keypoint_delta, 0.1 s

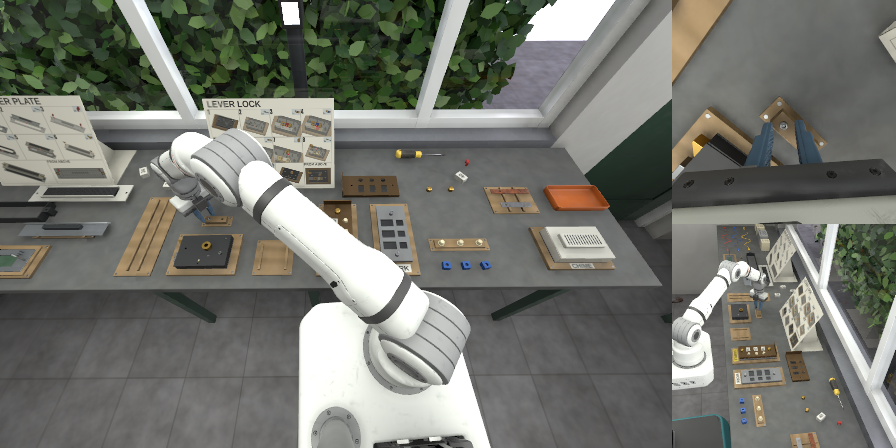R -426 703 486, -1 100 1, 64 0 77, 25. Base. Camera 742, 0 84 54, 100 0 0

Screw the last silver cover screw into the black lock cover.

R500508500 B500500500
